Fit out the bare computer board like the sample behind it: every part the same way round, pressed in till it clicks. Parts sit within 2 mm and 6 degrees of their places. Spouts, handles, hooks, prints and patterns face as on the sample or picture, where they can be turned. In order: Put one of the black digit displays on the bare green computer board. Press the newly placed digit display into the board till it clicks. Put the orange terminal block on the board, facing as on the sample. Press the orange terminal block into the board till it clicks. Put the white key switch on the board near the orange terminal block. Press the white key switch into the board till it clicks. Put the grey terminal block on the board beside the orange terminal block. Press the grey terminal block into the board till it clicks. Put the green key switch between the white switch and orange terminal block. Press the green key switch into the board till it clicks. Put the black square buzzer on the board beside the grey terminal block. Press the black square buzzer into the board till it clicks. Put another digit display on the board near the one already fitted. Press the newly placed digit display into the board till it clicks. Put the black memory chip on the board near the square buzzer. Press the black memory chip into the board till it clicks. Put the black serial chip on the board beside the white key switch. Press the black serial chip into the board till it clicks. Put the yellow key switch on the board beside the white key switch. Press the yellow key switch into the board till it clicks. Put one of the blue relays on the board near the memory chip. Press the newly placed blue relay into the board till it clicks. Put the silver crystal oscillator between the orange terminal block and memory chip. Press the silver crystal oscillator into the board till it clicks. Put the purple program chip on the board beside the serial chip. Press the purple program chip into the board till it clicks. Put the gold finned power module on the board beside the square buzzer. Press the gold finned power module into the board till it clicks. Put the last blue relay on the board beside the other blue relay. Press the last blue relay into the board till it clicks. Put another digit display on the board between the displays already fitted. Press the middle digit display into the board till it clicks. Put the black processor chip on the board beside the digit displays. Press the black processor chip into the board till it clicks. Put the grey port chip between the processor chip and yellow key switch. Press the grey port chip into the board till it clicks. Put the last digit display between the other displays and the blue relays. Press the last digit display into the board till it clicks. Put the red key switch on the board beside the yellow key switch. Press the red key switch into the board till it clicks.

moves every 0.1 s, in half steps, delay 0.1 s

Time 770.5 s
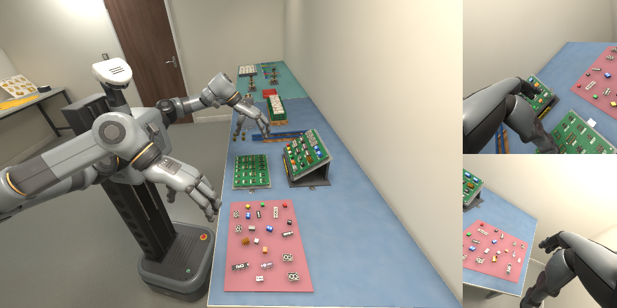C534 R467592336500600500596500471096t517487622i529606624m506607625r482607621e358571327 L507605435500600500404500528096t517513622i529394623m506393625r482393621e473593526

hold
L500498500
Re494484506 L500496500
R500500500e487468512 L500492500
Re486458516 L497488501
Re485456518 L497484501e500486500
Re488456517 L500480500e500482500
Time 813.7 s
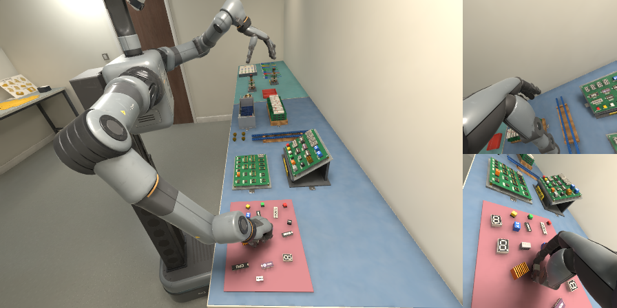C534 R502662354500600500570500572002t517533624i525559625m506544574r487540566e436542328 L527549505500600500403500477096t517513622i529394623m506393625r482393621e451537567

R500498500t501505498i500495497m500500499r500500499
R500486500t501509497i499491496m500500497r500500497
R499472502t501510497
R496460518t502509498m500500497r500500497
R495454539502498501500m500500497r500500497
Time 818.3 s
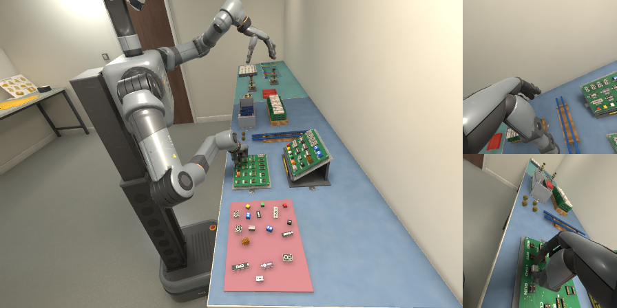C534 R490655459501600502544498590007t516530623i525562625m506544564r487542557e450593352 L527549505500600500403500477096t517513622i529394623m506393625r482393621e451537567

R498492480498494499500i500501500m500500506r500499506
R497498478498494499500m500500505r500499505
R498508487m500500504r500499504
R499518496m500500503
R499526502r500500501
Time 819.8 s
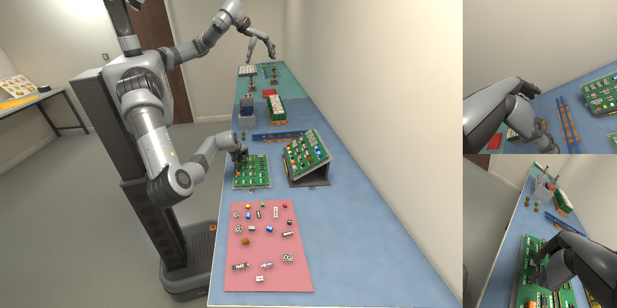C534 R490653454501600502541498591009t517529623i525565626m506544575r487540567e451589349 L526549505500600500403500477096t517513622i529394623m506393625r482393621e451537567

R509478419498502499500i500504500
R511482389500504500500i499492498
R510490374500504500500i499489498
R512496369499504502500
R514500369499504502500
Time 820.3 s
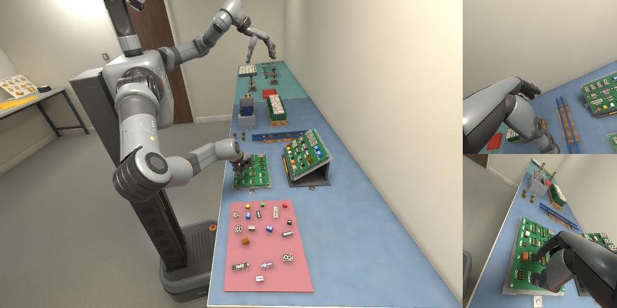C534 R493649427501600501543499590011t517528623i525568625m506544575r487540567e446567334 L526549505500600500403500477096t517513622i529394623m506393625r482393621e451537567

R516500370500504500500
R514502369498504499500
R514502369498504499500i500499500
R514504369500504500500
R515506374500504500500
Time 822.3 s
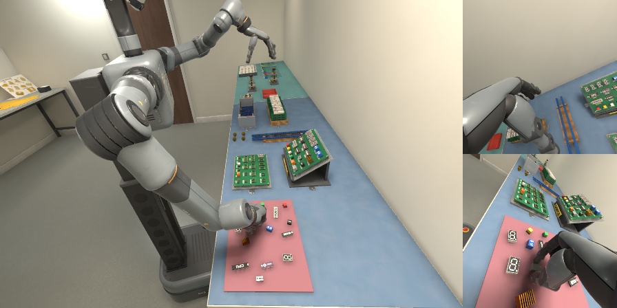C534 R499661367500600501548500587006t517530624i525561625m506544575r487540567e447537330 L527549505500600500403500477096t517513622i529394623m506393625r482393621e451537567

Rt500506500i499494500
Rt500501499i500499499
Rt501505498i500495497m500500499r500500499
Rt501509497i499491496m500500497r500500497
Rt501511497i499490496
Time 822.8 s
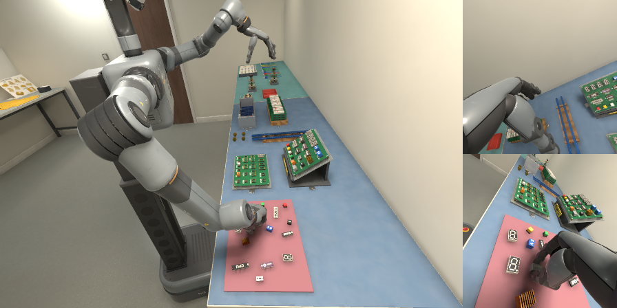C534 R499662367500600500549500587002t516532623i524557625m506544574r487540566e447538330 L527549505500600500403500477096t517513622i529394623m506393625r482393621e451537567

Rt502510497m500500497r500500497e485506495
Rm500500497r500500497
Rm500500497r500500497e482516496
Ri499490496m500500497r500500497e480518495
Re482514496
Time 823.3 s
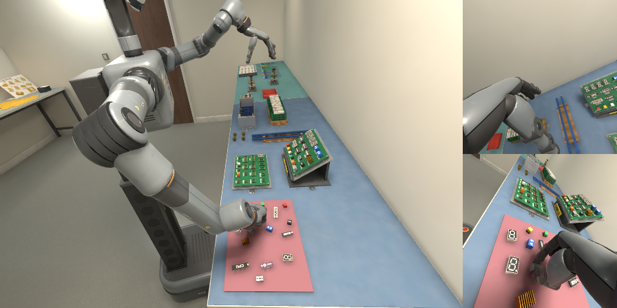C534 R499662367500600500549500587000t516533623i524557624m506544570r487540562e444540330 L527550505500600500403500477096t517513622i529394623m506393625r482393621e451537567

R502494501m500500497r500501497e480510495
R499484502
R499470504500502500500m500500497r500501498
R498460518500512500500
R493458532500520500500
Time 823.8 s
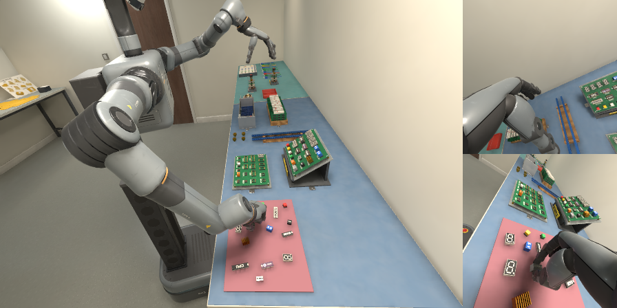C534 R499657368500600500550500586000t516533623i524556624m506544565r487541558e441539329 L527549505500600500403500477096t517513622i529394623m506393625r482393621e451537567

R487466555502532501500m500501498r500501499
R482476574502548501500
R482482581500560500500e379592489
R484486583499564497500e370632509
R484492588499564497500
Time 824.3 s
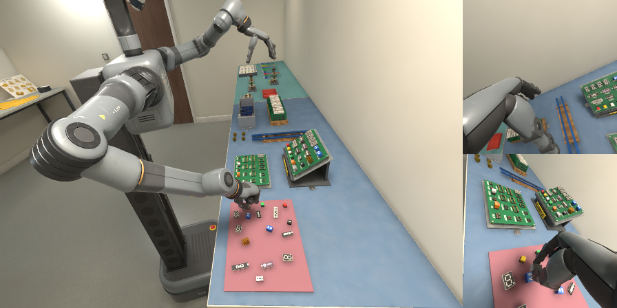C534 R496649385500600501581500558001t516533623i524556624m506545563r486542557e424544327 L527549505500600500403500477096t517513622i529394623m506393625r482393621e451537567

R485498592501564498500
R485502592501564498500
R485502592500564500500
R483504591500562500500e468624622
R483508590500562500500e485604628
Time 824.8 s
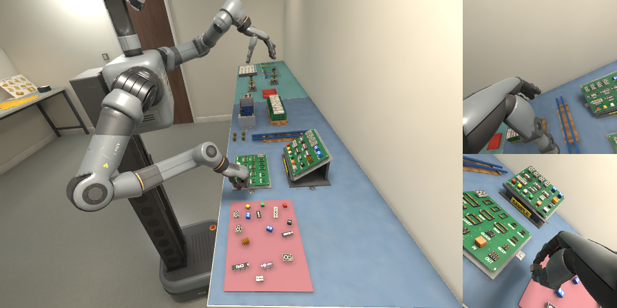C534 R491649410502600501600498501001t516533623i524556624m506545563r486542557e399586348 L527549505500600500403500477096t517513622i529394623m506393625r482393621e452537567

R485512579500556500500e483580632
R487514567498548499500e488556619
R492520548498534499500e497534582
R496524528500518500500t504510497r500501500
R499520510
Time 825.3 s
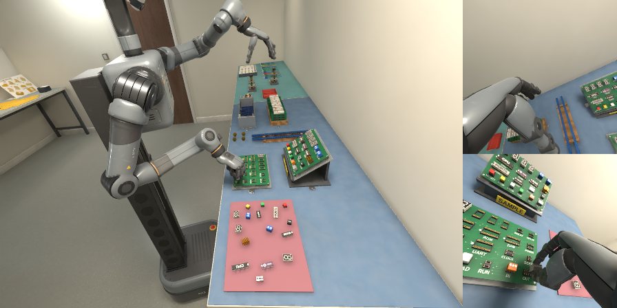C534 R488653429503600500591497459001t516533623i524556624m506545563r486542557e395606379 L527550505500600500403500477096t517513622i529394623m506393625r482393621e451537567

R499508502500502500500
hold
hold
hold
R500504500502496501500
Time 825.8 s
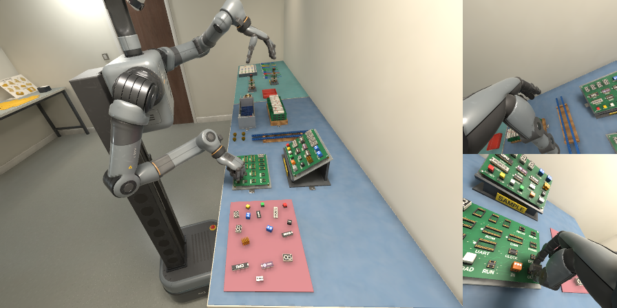C534 R488654429503600500590498457001t517533623i524556624m506545563r486543557e396607382 L527549505500600500403500477096t517513622i529394623m506393625r482393621e451537567

R501508498501494503500
R499508497
R501506498
R500506500
R500506500
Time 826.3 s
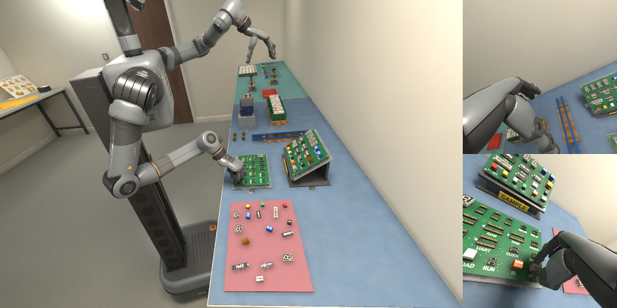C534 R488656429501600500591499459001t517533623i524556624m506545563r486543557e396606381 L527549505500600500403500477096t517513622i529394623m506393625r482393621e451537567

hold
hold
hold
hold
Rt501507498i499492497
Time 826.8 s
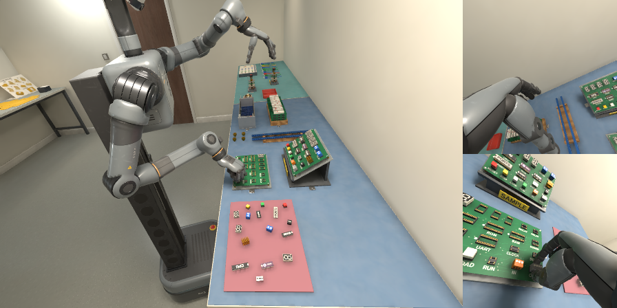C534 R488657429501600500591499459001t517533623i524557624m506545563r486543557e396606380 L527549505500600500403500477096t517513622i529394623m506393625r482393621e451537567

Rt501502499i500497499
Rt500499500i500501500
Ri500501500
R500498500t500498500i500502500
R500496500i500502500
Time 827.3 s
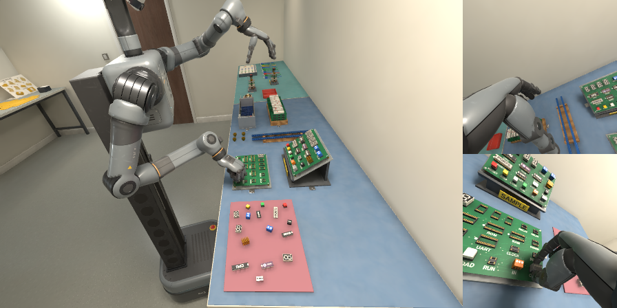C534 R488657429501600500591499459004t516532623i525558625m506545563r486543557e396606380 L527549505500600500403500477096t517513622i529394623m506393625r482393621e451537567

R500488500t500498500i500502500
R498480499i500503500m500499503r500499502
R493482502i500503500m500500506r500499505
R487486502m500500507r500499505
R480492503499500502500m500500506r500499505
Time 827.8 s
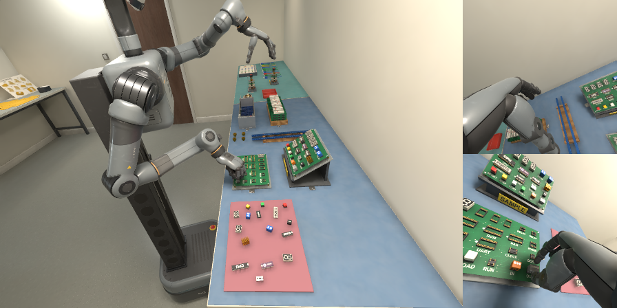C534 R487653429501600500591499459007t516530623i525562625m506545567r487542560e395606381 L527549505500600500403500477096t517513622i529394623m506393625r482393621e451537567

R478500503i500501500m500500505r500499505
R485508501m500499504r500499504
R496516501r500499503
R501524498
R501534498i500501501m500500501
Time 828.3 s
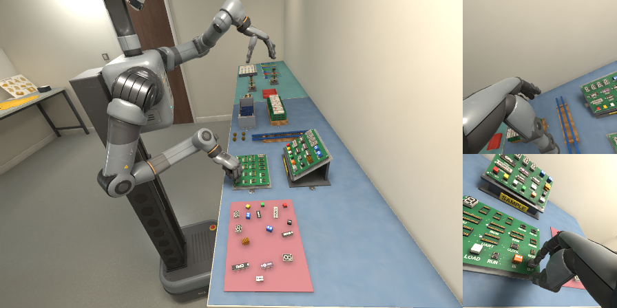C534 R484653430502600500591498459007t516530623i525562624m506544574r487540566e393605380 L526549505500600500403500477096t517513622i529394623m506393625r482393621e451537567

R498534499i500503502
hold
Ri501507503
Ri501508503
R494528500i501509504
R494516500i501510504
R497502497499498508500t501498501i501513504
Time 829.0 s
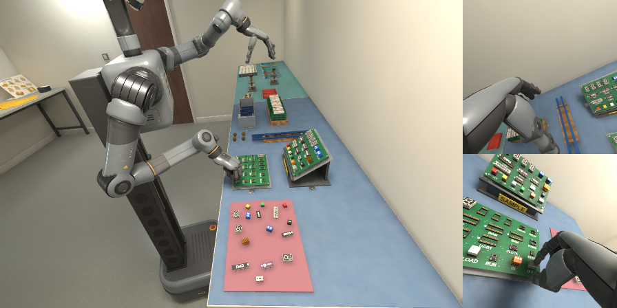C534 R485654429504600501591497459005t516529623i525559623m506544575r487540567e393605380 L526549505500600500403500477096t517513622i529394623m506393625r482393621e451537567

R514492477i501513503
R535482453i501512501e518500479
R555480428499498502500i500501499
R568486407500496500500i500495498
R576496399500496500500i500494499
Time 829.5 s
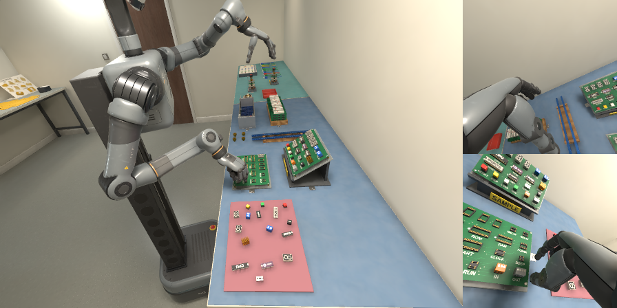C534 R491651420500600500592500460014t517527624i526572626m506544575r487540567e396605376 L527549505500600500403500477096t517513622i529394623m506393625r482393621e451537567

R575502401i500495499e538496458
R564514414500498500500e535496461
R551524433e526496473
R532528458499498497500
R513526481
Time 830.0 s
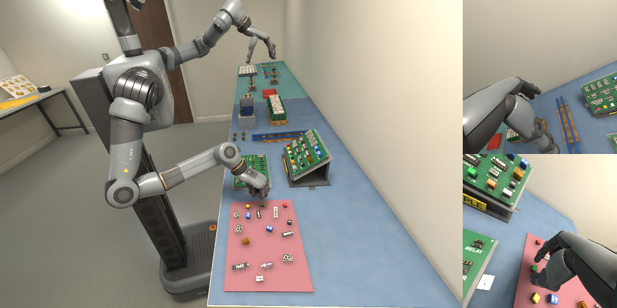C534 R509653396499600501593501463011t517527624i525565625m506544575r487540567e405604366 L527550505500600500403500477096t517513622i529394623m506393625r482393621e451537567

R502516494
hold
hold
hold
R498510499500502500500
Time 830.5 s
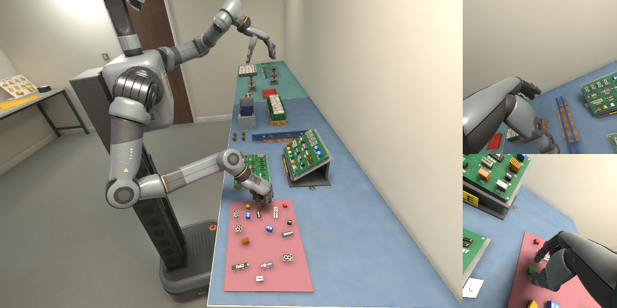C534 R511657393500600500593500463010t517527624i525565625m506544575r487540567e405603366 L527549505500600500403500477096t517513622i529394623m506393625r482393621e451537567

R497520501t500504499i500498500
R499520502t500506499i500495500
R500516500
R500510500t500504500i500495500
Rt500503500i500495500
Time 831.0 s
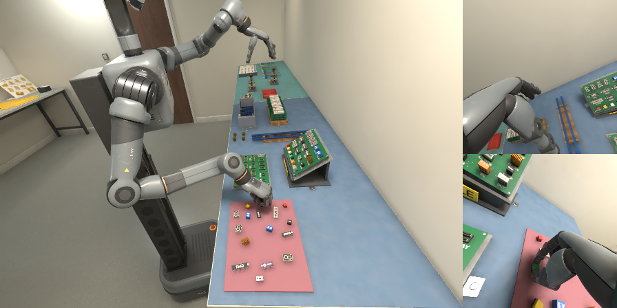C534 R511661394500600500593500463004t517532623i525561625m506544575r487540567e405604367 L527549505500600500403500477096t517513622i529394623m506393625r482393621e451537567

Rt500501500i500497500
Rt500502499i500497498
R500498500t501506498i500493497m500500497r500500498
R500486500t501510497i499491496r500500497
R498470506m500500497
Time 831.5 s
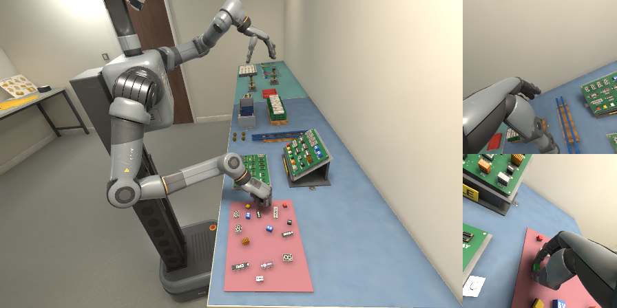C534 R511661394500600500593500463001t517534623i524558624m506544573r487540566e405604367 L527549505500600500403500477096t517513622i529394623m506393625r482393621e451537567

R489456526m500500497r500500497
R480448552m500500497r500500497
R466458584500502500500m500500497r500500497e496514528
R457474610500504500500m500500497r500500497e498520542
R453488621e498522554
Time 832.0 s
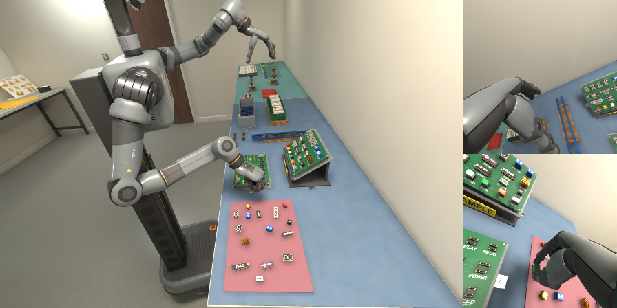C534 R506650404501600500593499462000t516534623i524558624m506544569r487540561e404605370 L527549505500600500403500477096t517513622i529394623m506393625r482393621e451537567

R452496625501502498500t503509497m500500497r500501497e498522561
R451504623501502498500e502520562
R454508619500502500500m500500497e518518551
R460514603500502500500t502508498m500501498r500501499e534516531
R470520581e545514511
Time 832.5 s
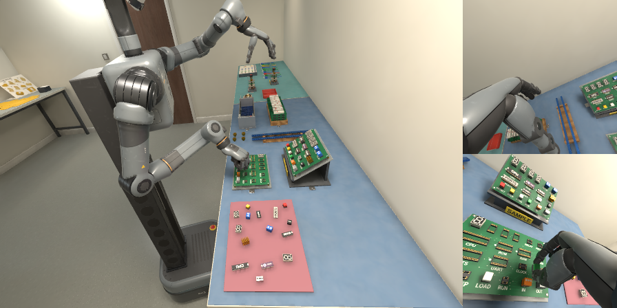C534 R492649441503600500591497460000t516535623i524558624m506544564r487541557e405611385 L526549505500600500403500477096t517513622i529394623m506393625r482393621e452537567

R481526548502502501500e533510503
R491524520
R496516505
hold
hold
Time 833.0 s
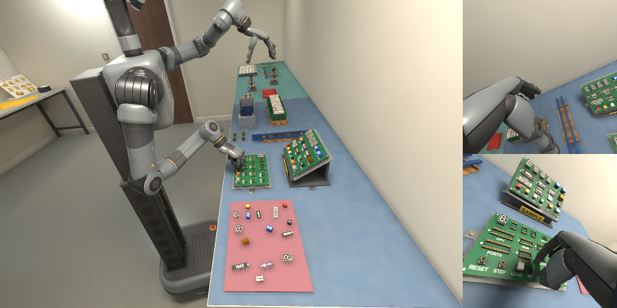C534 R489654450503600500591498459000t516534623i524558624m506545564r487542557e412613388 L527549505500600500403500477096t517513622i529394623m506393625r482393621e451537567

R500500500
hold
R500504500
R501506498500502500500
R501506498
R501506498
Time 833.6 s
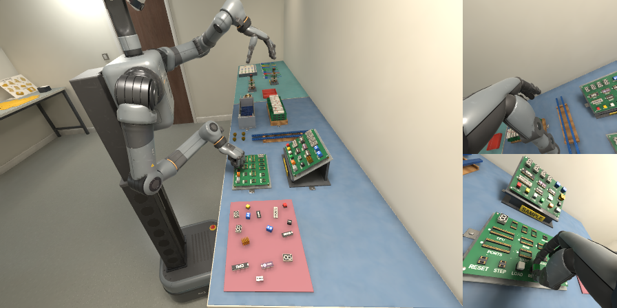C534 R489655450503600500591498458000t516534623i524558624m506545564r487542557e412613388 L527549505500600500403500477096t517513622i529394623m506393625r482393621e451537567

R501506498
R501506498
R500504500
hold
hold
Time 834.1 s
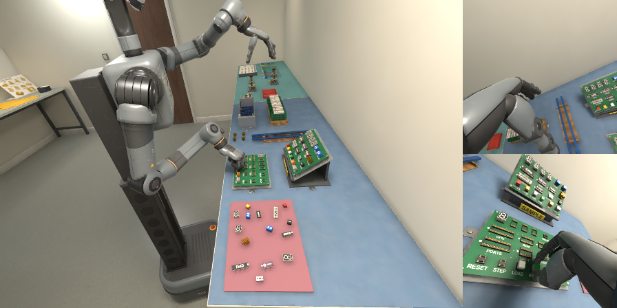C534 R489657450503600500591498458000t516534623i524558624m506545564r487542557e411613387 L527549505500600500403500477096t517513622i529394623m506393625r482393621e451537567

Rt502504499i500496499
Rt501500500i500499500
Rt500499500i500501500
R500500500t500498500i500501500
Rt500498500i500502500
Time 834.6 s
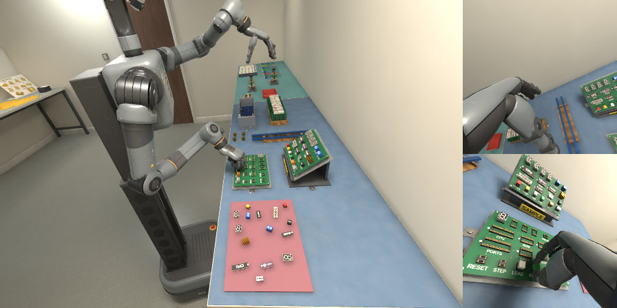C534 R489656450503600500591498458002t516533623i525559625m506545564r487542557e411613388 L527549505500600500403500477096t517513622i529394623m506393625r482393621e451537567

R500496500
R500488500
R498482499t500499500i500501500m500499505r500499504
R493484502i500502500m500500506r500499505
R487488502499498502500t500498500m500500506r500499505
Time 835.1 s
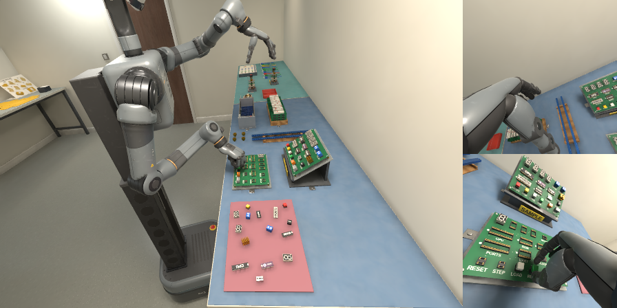C534 R489654450503600500591498458005t516531623i525561625m506544565r487542558e411613388 L527549505500600500403500477096t517513622i529394623m506393625r482393621e451537567

R482492502m500500506r500499505
R478498503501498503500i500501500m500499505r500499505
R485508501501498503500
R496516501m500500502
R503524499
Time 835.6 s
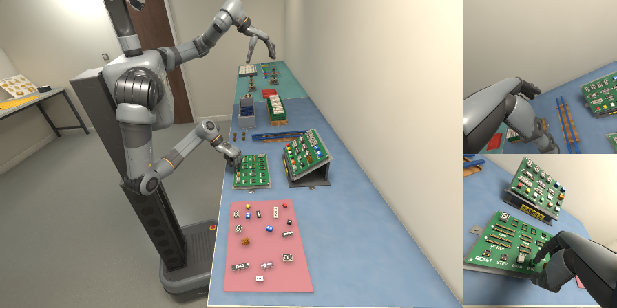C534 R485653451501600501591499459007t516529623i525563624m506543574r487540566e409613387 L527549505500600500403500477096t517513622i529394623m506393625r482393621e451537567

R503532499499500502500
R500532500i500504502
hold
Ri501508504
Ri501509504
Ri501511504
